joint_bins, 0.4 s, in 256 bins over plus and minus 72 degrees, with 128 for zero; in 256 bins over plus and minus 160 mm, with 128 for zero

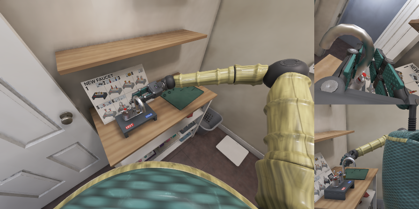R joints 103 32 65 108 16 -58 50, 543 132 234, -63 77 -4, 73 61 31, 26. Torso joints 586. Base. Head 3 46. Camera 130 3 616, 70 4 -72, 5 -100 0

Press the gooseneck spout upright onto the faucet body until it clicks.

124 123 131 121 128 127 126 0 128 128 128 128 128 128
